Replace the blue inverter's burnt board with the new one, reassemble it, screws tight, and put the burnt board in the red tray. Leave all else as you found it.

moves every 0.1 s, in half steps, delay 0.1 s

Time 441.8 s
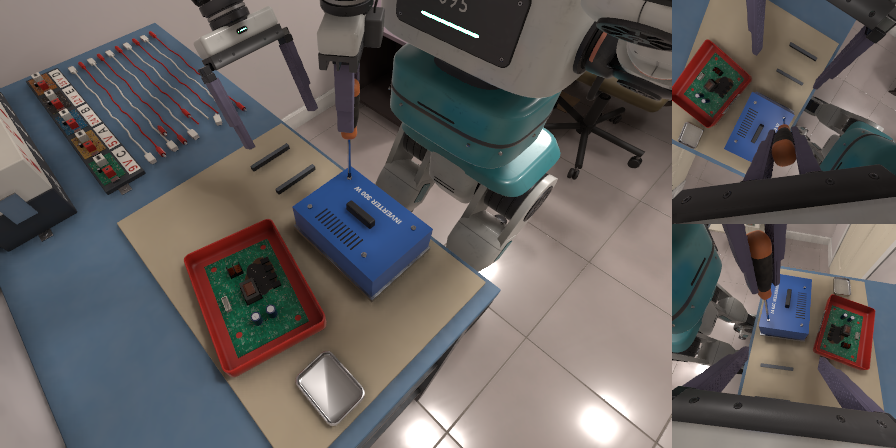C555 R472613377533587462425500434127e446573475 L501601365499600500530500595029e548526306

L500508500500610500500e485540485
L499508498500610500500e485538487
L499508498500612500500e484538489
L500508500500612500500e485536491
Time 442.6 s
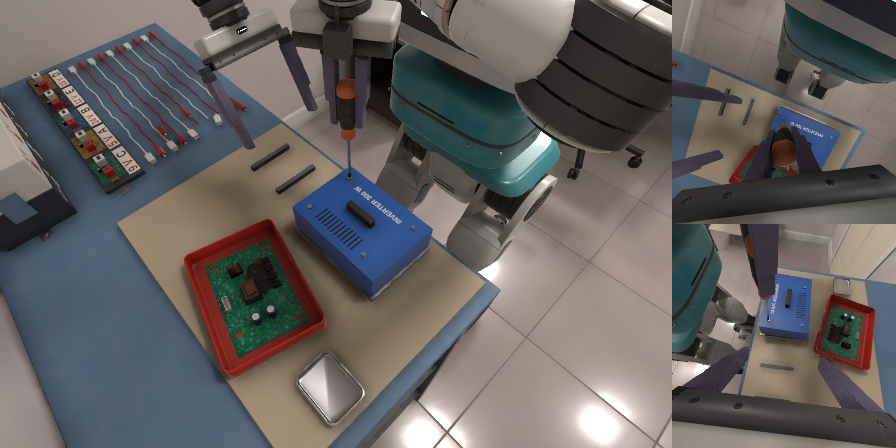C555 R472613377533587462425500434127e446573475 L501601365500600501592500460029e542540302

L499508498500610500500e489532496
L499506498500602500500e490528498
L500494500500558500500
L500482500500506500500
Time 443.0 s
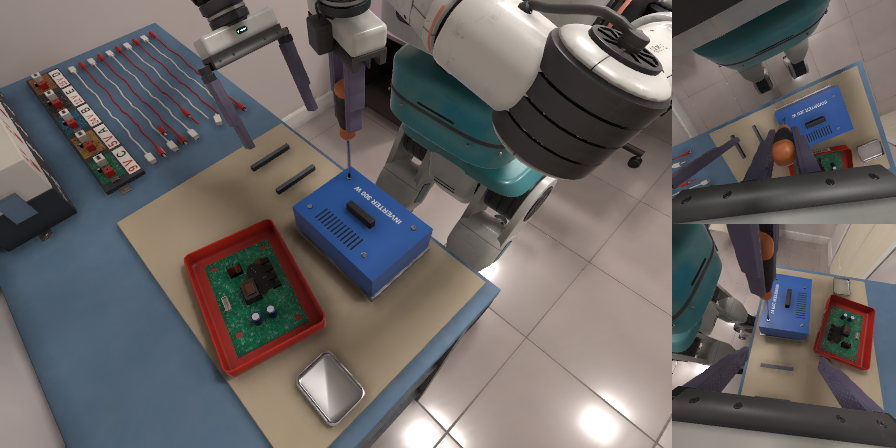C555 R472613377533587462425500434127e446573475 L501601365501600501534500406029e539546301

L500482500500452500500
L500494500500410500500
L500500500500394500500e514470498
L499500498500392500500
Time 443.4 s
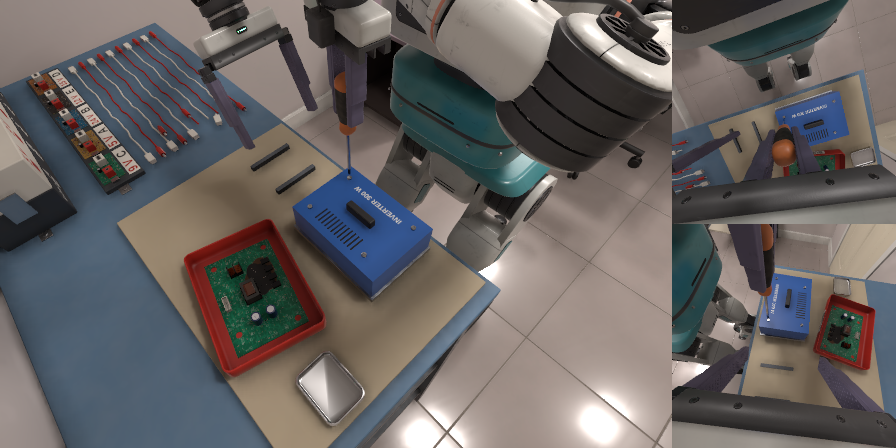C555 R472613377533587462425500434127e446573475 L501598365500600501561500420029e540543302

L500500500500392500500
L500500500500392500500e515468504
L500500500500392500500
L500500500500392500500e516466506
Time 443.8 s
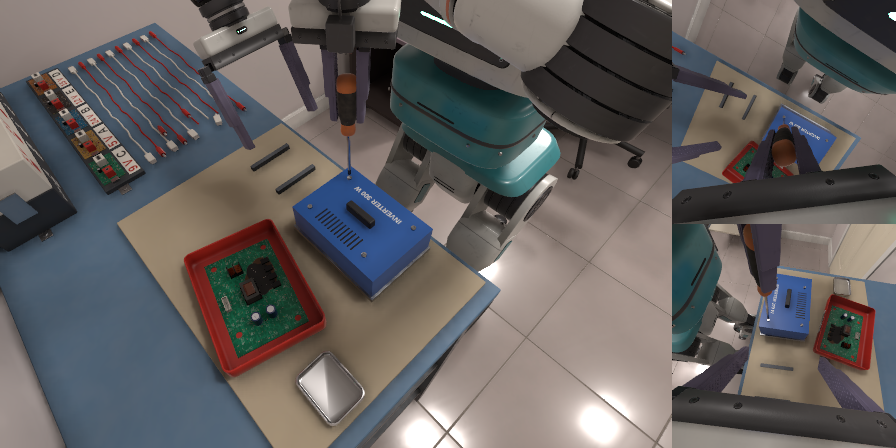C555 R472613377533587462425500434127e446573475 L501598365500600501600500491029e543536302

L500500500502392499500
L500500500502390499500e516466511
L500502500500390500500
L500500500500392500500
